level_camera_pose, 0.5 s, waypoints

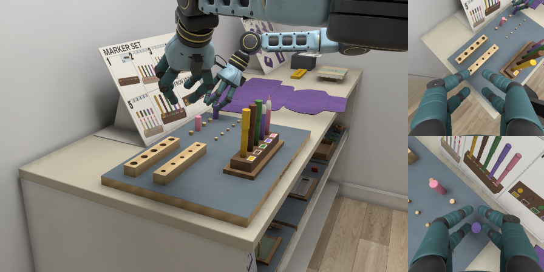R 37 378 1234, -51 84 -17, -31 0 95, 7, tips 19 -12 131, 19 11 131, -19 17 131, -19 -16 131. L -38 207 752, -17 84 51, 95 0 32, 19, tips 19 18 131, 19 -18 131, -19 -18 131, -19 18 131. Base. Camera 456, 1 37 93, 100 -3 0
R509595558449584483469500595007t500500500i500500500m500500500r500500500 L490552438483584551595500532019t500500500i500500500m500500500r500500500 B500500500

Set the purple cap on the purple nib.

R509595559449584483469500595000t500507500i500493499m500498499r500502499
